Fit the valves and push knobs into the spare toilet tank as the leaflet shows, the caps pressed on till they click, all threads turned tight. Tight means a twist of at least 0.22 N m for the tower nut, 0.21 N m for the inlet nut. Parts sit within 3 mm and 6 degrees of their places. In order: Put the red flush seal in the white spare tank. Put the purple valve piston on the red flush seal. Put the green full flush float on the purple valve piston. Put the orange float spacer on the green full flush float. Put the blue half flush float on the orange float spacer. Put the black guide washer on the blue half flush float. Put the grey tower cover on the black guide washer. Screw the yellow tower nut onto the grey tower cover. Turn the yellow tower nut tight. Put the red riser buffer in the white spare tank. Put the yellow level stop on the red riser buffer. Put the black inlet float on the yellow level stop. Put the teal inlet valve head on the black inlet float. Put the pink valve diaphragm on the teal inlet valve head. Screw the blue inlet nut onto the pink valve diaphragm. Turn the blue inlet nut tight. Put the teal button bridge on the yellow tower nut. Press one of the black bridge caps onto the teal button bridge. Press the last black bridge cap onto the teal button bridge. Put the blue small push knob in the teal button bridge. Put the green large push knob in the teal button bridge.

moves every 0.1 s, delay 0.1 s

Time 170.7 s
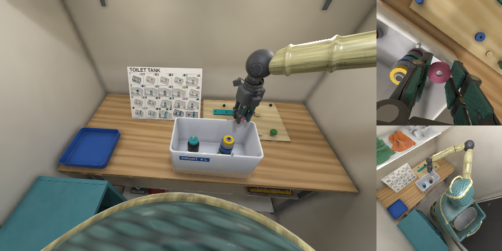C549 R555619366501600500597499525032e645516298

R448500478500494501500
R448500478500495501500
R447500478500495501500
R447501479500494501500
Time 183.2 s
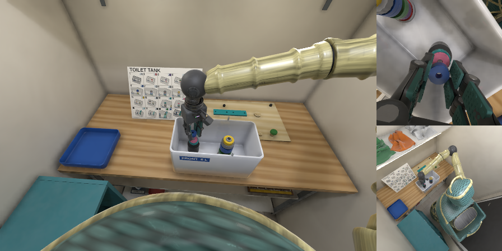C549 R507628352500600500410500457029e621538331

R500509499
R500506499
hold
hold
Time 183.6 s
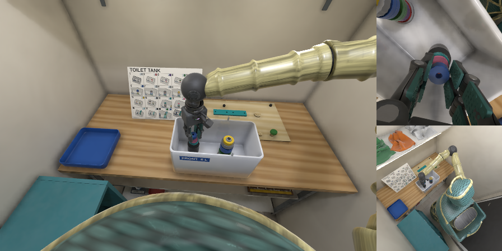C549 R507630352500600501410500457029e621539331

R500500499
R500494500
R498491506
R496492511
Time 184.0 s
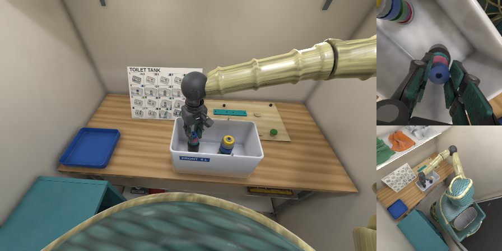C549 R507628352500600500410500457029e621538330

R496497512
R496499511
hold
hold
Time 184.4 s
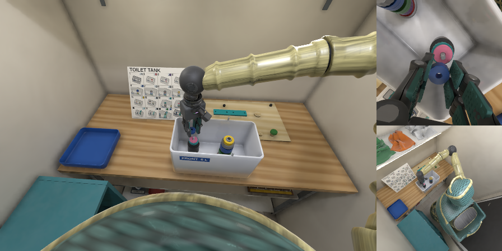C549 R506627357500600500409500458029e619538331

R500500500
hold
hold
hold
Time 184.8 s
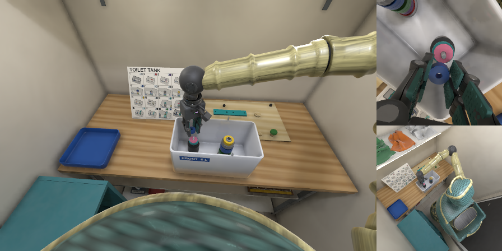C549 R506627357500600500409500457029e619538331

R502502493
R504504486
R505505486
R503505491
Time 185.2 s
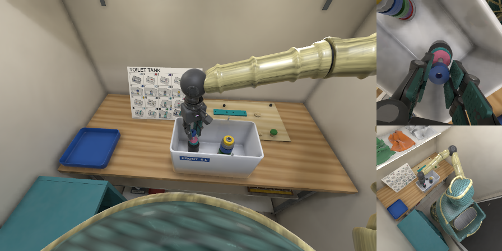C549 R507628353500600500410500457029e621538330

R501507496
R500509499
R500506500
hold
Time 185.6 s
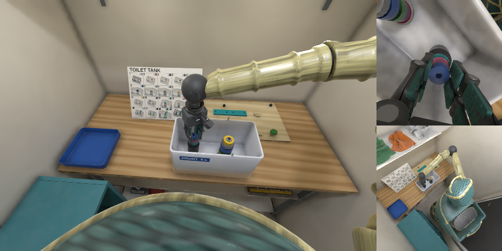C549 R508631351500600500410500457029e621539331

hold
R499504500
R500508500500503500500
R500507500500521500500
R499503500500541500500e497495500
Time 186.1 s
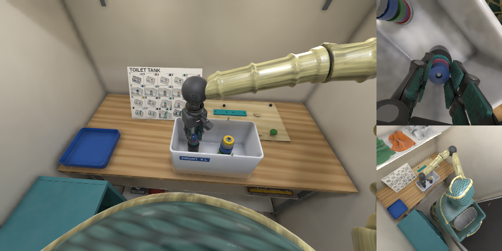C549 R508633352500600500409500459029e620540331

R499503500500551500500
R499503500500553500500
R500503500500553500500
R500503500500553500500e496491499
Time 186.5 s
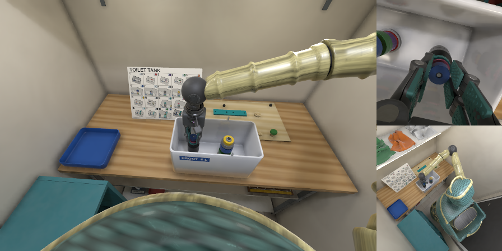C549 R507633352500600500406500535029e618534331

R500503500500553500500
R500502500500553500500
R500502500501553500500
R501502500501553499500
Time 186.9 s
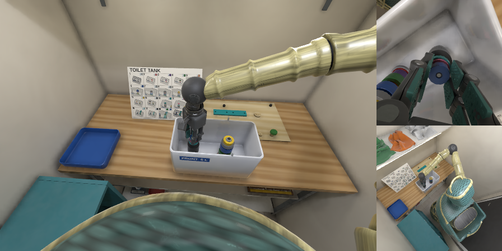C549 R507633352500600500458500591029e616529330

R501502499500553500500
R501502499500553500500
R501502499500552499500e491487498
R501502499500552499500
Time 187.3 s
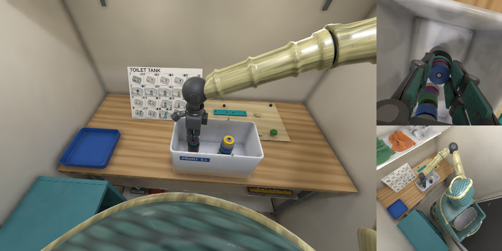C549 R507633352499600500534500594029e613523328

R501502499500553499500
R501502499500553499500
R501502499500553499500
R501502498500553499500
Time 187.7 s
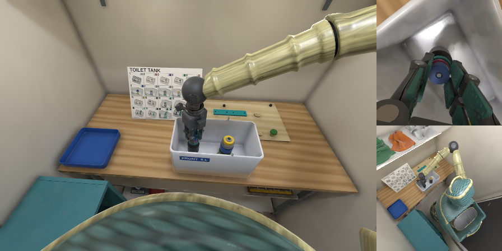C549 R507633352500600500585501552029e609517327

R501502498500553499500
R500502498500553499500
R500502499500553499500
R500502499500553499500
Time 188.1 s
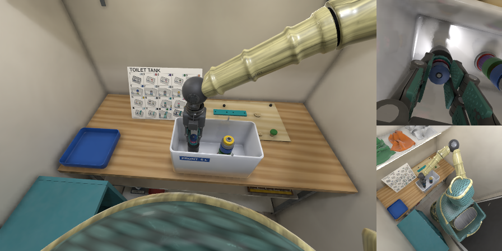C549 R507634352499600500594500467029e601505323

R500501499500553499500
R500501499500553499500
R500501499500552499500
R500501499500549499500
